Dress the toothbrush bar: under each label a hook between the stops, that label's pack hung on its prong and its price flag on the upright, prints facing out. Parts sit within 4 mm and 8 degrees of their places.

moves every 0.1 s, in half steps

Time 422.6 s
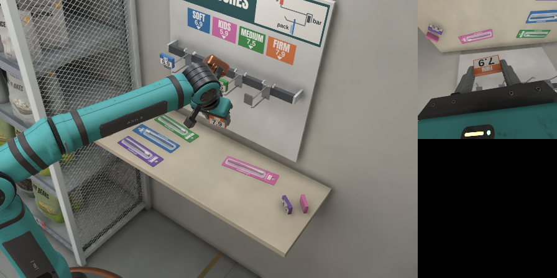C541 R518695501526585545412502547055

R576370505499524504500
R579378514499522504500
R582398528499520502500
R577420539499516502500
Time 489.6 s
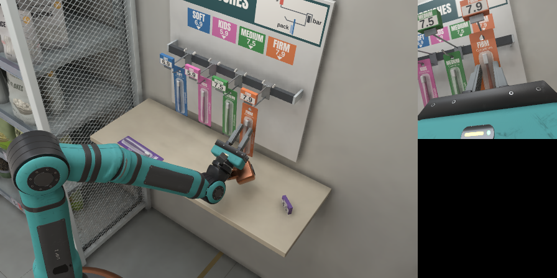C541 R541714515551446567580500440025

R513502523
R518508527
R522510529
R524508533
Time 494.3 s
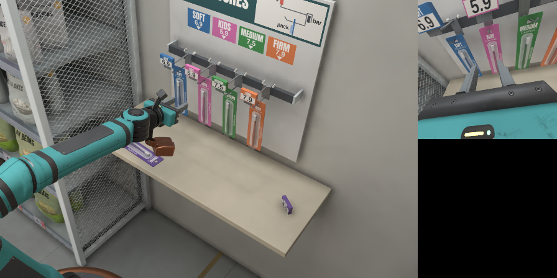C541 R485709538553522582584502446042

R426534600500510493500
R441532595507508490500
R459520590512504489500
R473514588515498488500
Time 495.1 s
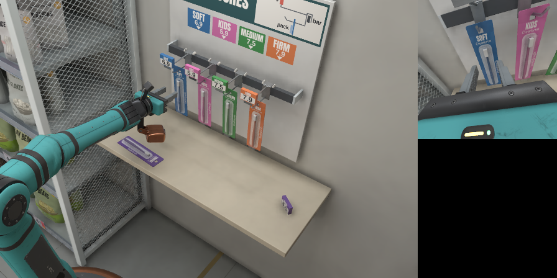C541 R476716565557512581582499442042

R514500522
R509498508
hold
hold
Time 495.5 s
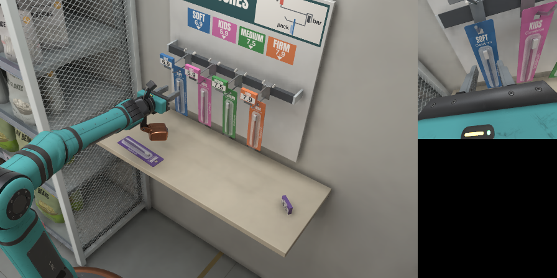C541 R477716568557512581582499442042

hold
R506498509
R512500518
R522502529
R527502532499502502500
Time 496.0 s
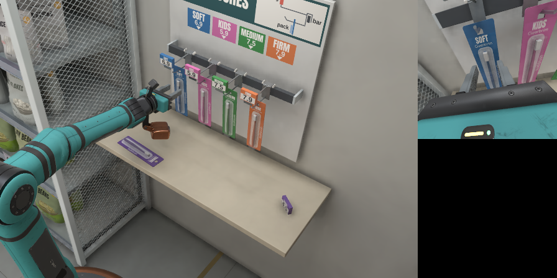C541 R479717571557512581582500442042

R523502530
R519502525
hold
hold
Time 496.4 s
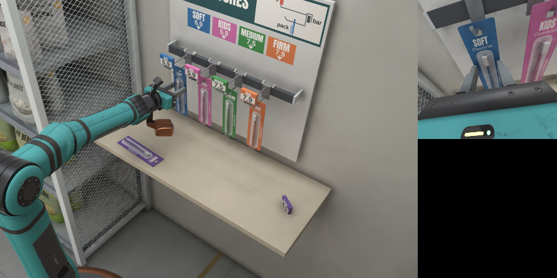C541 R482717575558513581581500442042

hold
R499498497500500500481
hold
hold
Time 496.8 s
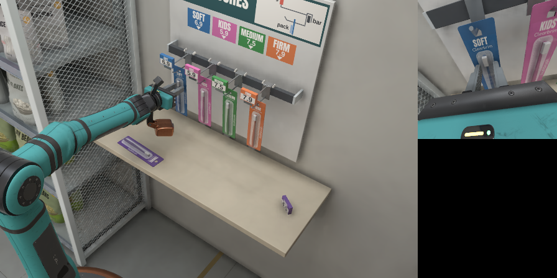C541 R482717575558513581581499442025

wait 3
R499496497
R499494497
R502496501
R505498503
hold
hold
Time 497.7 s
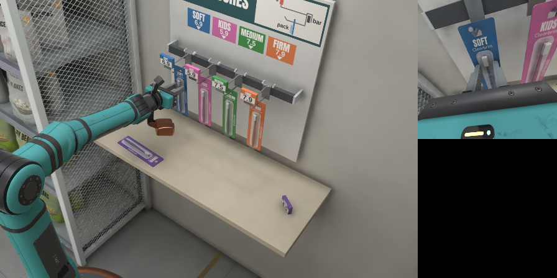C541 R483717575558513581581500442025

hold
hold
R499498497500500500517
hold
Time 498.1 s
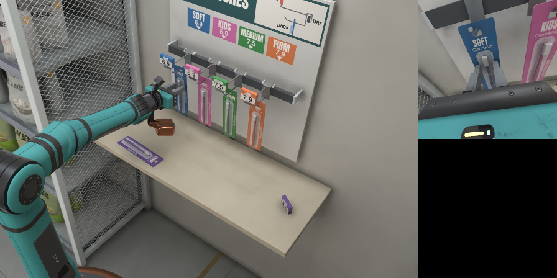C541 R483717575558513581581499442029

hold
hold
R500496500
R502496504
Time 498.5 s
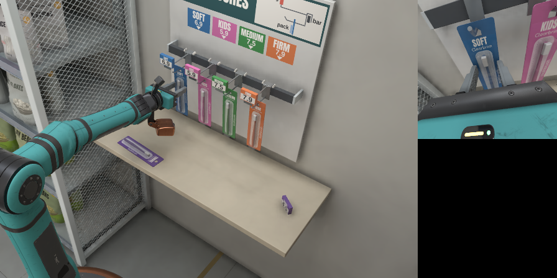C541 R483717575558513581581499442042

R504496505
hold
hold
hold
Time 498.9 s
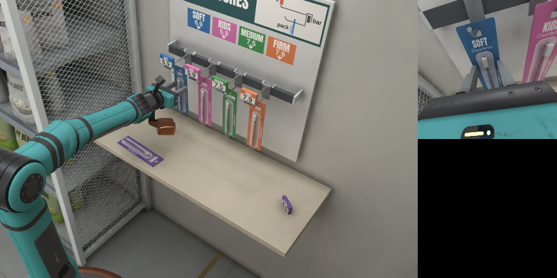C541 R484717576558513581581499442042

hold
hold
R492498487
R482498473
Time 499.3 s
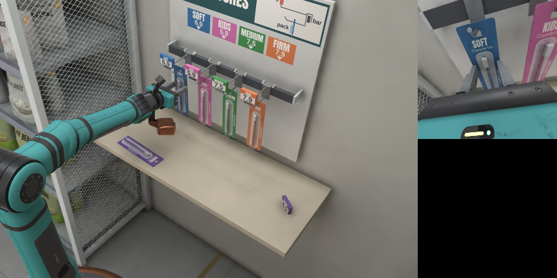C541 R484717576558513581581499442042

R468498455
R456496440500500500538
R444494425
R435490414
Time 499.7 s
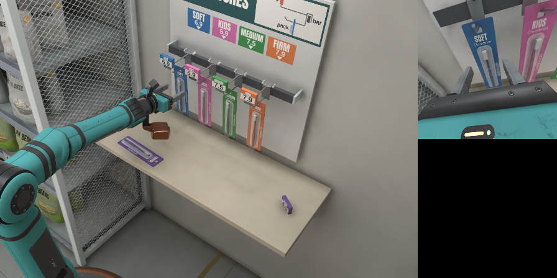C541 R478717569558513581581499442076

R431488409
R430488410
R438490420
R449490432
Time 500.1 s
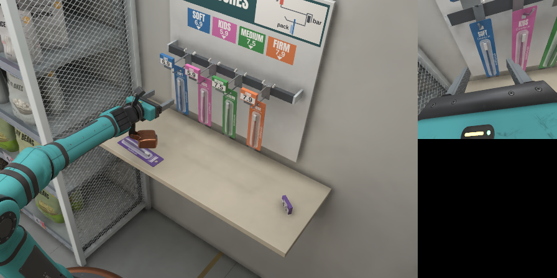C541 R468715555558513581581499442080

R459492449
R472494462
hold
R491498489
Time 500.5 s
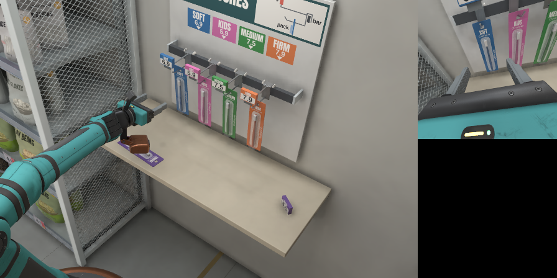C541 R463715548558513581581499442080

hold
hold
hold
hold
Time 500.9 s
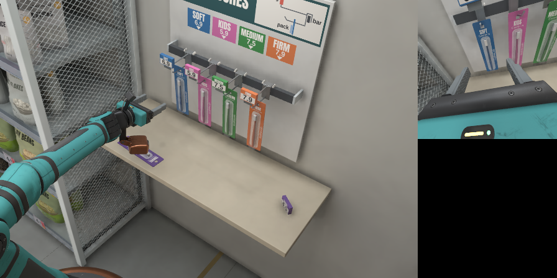C541 R463715548558513581581499442080

hold
hold
hold
hold
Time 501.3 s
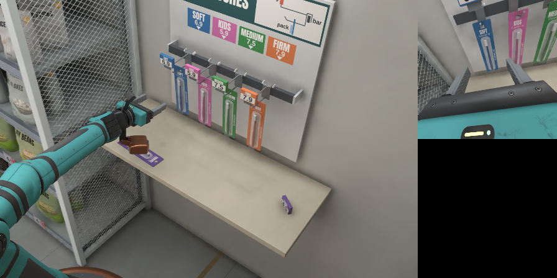C541 R463715548558513581581499442080

hold
hold
hold
hold
